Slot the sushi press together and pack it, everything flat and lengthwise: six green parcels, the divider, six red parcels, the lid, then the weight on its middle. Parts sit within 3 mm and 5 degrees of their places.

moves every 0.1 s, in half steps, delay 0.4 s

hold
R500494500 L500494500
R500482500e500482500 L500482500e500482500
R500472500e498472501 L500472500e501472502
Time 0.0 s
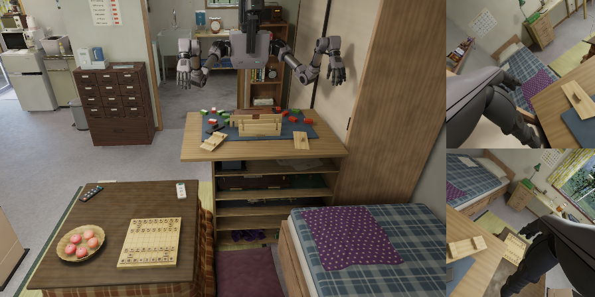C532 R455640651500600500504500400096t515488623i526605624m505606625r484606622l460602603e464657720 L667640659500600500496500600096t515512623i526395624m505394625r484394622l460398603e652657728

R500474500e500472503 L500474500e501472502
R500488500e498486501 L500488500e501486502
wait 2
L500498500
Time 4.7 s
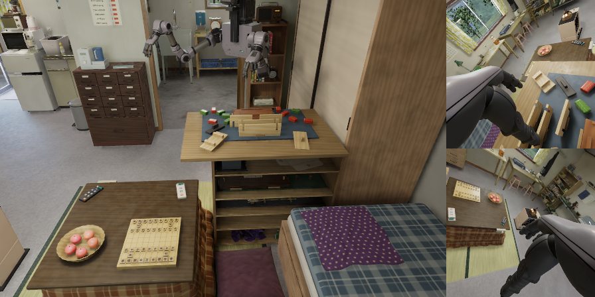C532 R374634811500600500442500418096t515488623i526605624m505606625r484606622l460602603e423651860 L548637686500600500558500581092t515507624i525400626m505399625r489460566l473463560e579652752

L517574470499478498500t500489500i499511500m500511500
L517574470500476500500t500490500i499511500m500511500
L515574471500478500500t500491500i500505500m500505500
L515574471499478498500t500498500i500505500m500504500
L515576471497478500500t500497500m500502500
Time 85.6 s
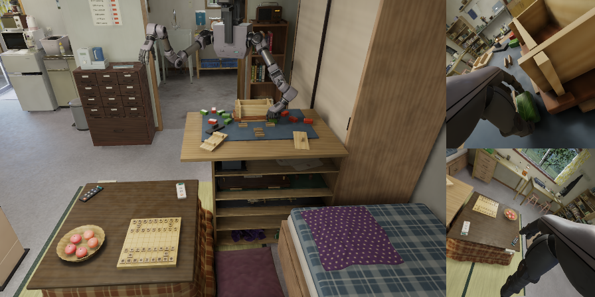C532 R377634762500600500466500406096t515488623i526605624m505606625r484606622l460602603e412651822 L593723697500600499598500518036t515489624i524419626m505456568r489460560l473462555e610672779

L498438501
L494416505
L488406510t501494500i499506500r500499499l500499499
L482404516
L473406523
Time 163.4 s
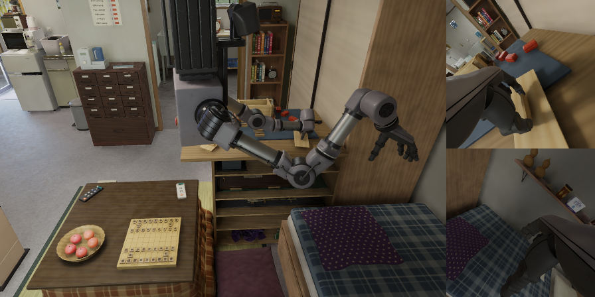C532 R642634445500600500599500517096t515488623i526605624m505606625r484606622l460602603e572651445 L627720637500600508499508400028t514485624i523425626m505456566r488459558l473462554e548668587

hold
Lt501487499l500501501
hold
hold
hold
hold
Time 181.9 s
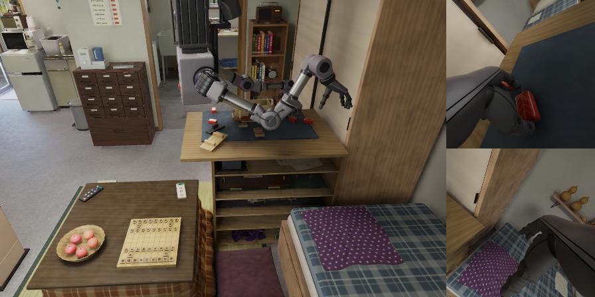C532 R632634552500600500599500517096t515488623i526605624m505606625r484606622l460602603e562651552 L632723707500600500432500573036t515490625i523420626m505456567r488459560l473461554e543657701

L487436506498494501500
L473418512498488501500t501494500i500505500
L457416521500480500500
L442420528500474500500
L429436534500468503500i500507500
L423446536500464503500
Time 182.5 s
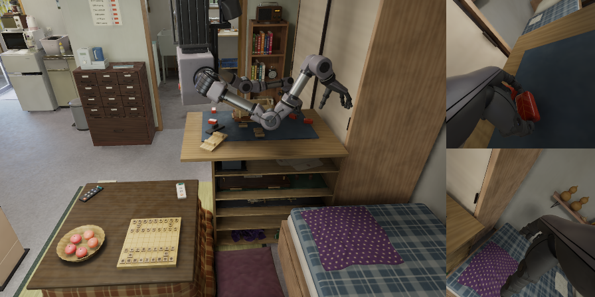C532 R632634552500600500599500517096t515488623i526605624m505606625r484606622l460602603e562651552 L631715707500600500431500572035t515489624i523421625m505456567r488458559l473461554e540662701

L422458537498464501500
L422466537498464501500
L420474539500462503500
L423480536500464503500
L423484536498464501500
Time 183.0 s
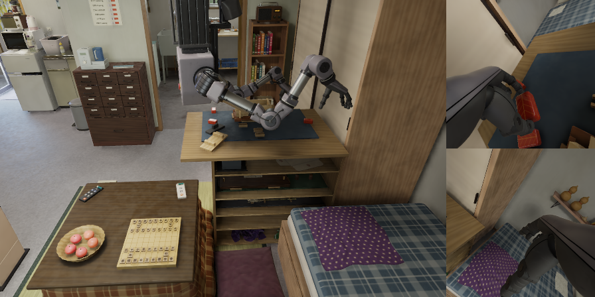C532 R632634552500600500599500517096t515488623i526605624m505606625r484606622l460602603e562651552 L615695714500600500415500552034t515488624i523421626m505456567r488458559l473461554e526678704

L422486537500464500500
L422490537501464502500
L422494537500464503500
L426506536498464501500
L431518533500468500500
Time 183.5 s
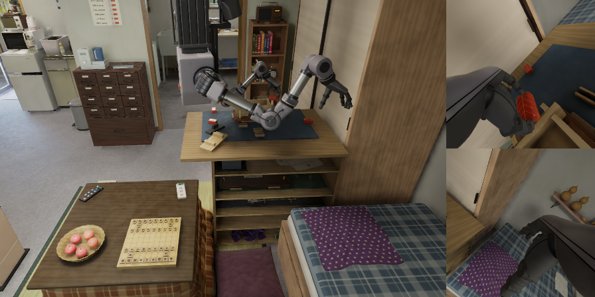C532 R632634552500600500599500517096t515488623i526605624m505606625r484606622l460602603e562651552 L593688724501600500402501520033t515488624i523422626m505456567r488458559l473461554e509688712

L454528520500480500500
L478532511500490500500
L493522504
hold
L501500502501500502500
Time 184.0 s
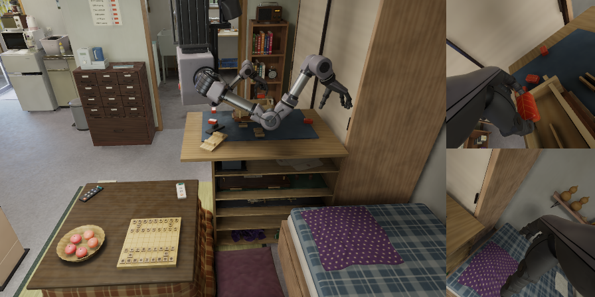C532 R632634552500600500599500517096t515488623i526605624m505606625r484606622l460602603e562651552 L573688734501600500401501487033t515488624i523422626m505456567r488458559l473461554e487692724

hold
hold
L502512499
L503528497498498501500
L500544497t500494500i500504499
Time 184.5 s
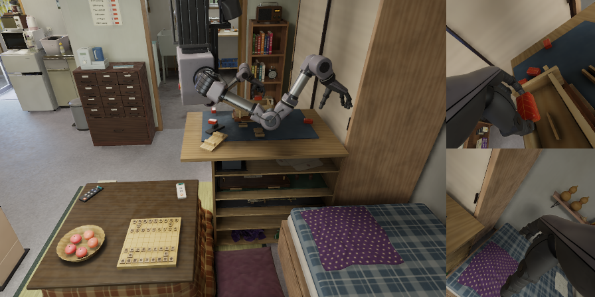C532 R632634552500600500599500517096t515488623i526605624m505606625r484606622l460602603e562651552 L570693735500600500402500483033t515488624i523423626m505456567r488458559l473461554e481693725

L500554500
L500548500
L500534500
L500518500
hold
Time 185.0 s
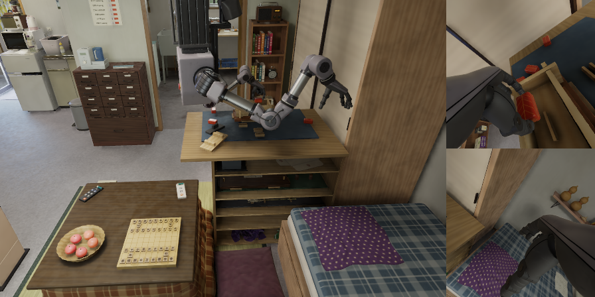C532 R632634552500600500599500517096t515488623i526605624m505606625r484606622l460602603e562651552 L570698735499600500402499482033t515488624i523423626m505456567r488458559l473461554e480695722

hold
hold
L500502500t500498500i500503500
Lt500501500i500500501
Li500499500
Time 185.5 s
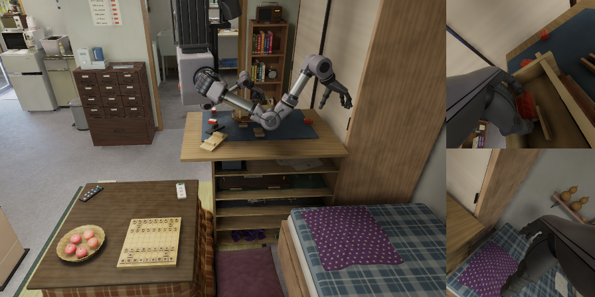C532 R632634552500600500599500517096t515488623i526605624m505606625r484606622l460602603e562651552 L570706735500600500402499482032t514487625i523422626m505456567r488458559l473461554e476696718

Lt500501500
Lt500501500i500499499
Lt500501500i500499500
Lt500505500i500495500
L500498500500500497500t501507500i501492500m500500504r500501503l500501503
L497494500501502486500m500500506r500501505l500501504
